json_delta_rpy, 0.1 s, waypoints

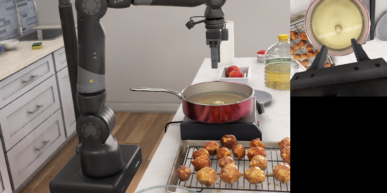R 459 158 264, 0 0 -100, 0 100 0, 66. Camera 641 -1303 670, -28 90 -33, 96 26 -9

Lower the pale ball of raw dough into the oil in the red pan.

{"done": true}
